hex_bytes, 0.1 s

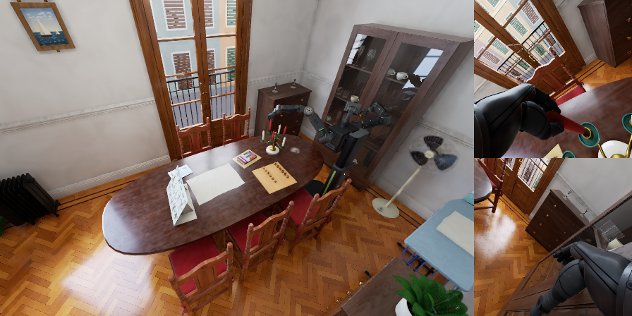R 1538 1154 2127, 0 100 0, -52 0 85, 81, tips 13 -10 103, 18 89 104, 3 90 105, -11 90 102, -24 88 86. L 413 1130 1932, 3 100 -4, 61 -5 -79, 14, tips 12 -24 105, 20 -50 105, 5 -51 105, -8 -36 47, -18 -35 43. Base. Camera 1497, 2 66 75, 100 -3 0

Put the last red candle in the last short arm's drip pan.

80080080080080080000080080080080080080080080080080080080080080080080C80B846800800800FFF800800800800800800800800800800800800800800800800800800
